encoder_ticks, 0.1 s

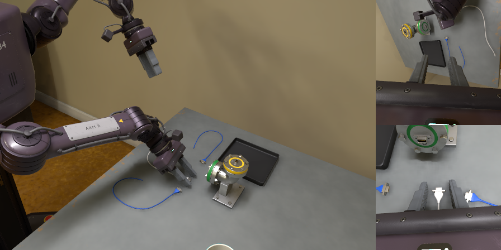R joints 65 -18 -90 49 -39 -59 -55, 596 204 16, 72 4 -69, 3 -100 -2, 36. L joints 33 111 -4 140 -63 13 27, 421 296 297, 58 -13 -80, -70 42 -58, 35. Torso joints 704. Camera 819 -459 722, -28 76 -58, 92 39 7
2793,1844,1026,2606,1602,1380,1428,36,2426,3309,1997,3638,1327,2192,2353,35,704

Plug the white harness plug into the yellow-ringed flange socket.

2793,1846,1026,2607,1604,1385,1428,0,2423,3308,1998,3637,1327,2191,2353,35,703
